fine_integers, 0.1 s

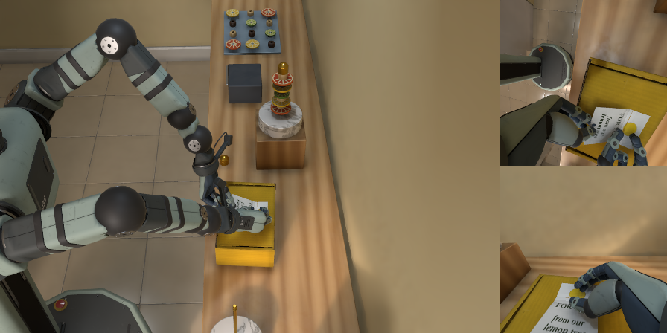R 613 32 94, 16 75 -64, 94 -30 -13, 15, tips 13 27 104, 20 52 105, 6 58 108, -8 34 56. L 548 45 104, 69 -51 -52, 56 -10 82, 0, tips 13 -33 104, 21 -42 105, 5 -42 104, -8 -36 48. Base. Camera 542 -844 1219, 4 68 -74, 100 -6 0
61301,3223,9439,-19872,-13627,-8150,1534,1285,2678,10427,2032,5156,10493,610,5789,10774,-818,3378,5559,54830,4495,10393,17800,12039,4014,0,1262,-3300,10408,2068,-4197,10537,469,-4250,10375,-843,-3578,4801,0,0,0

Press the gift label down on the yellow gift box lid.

60721,3382,8717,-19892,-13604,-7900,1622,1290,2657,10431,2035,5161,10491,459,5838,10809,-818,3299,5538,54847,4509,10393,17801,12042,4002,0,1381,-3911,10171,1931,-3803,10387,443,-3972,10253,-841,-3581,4793,7,4,3
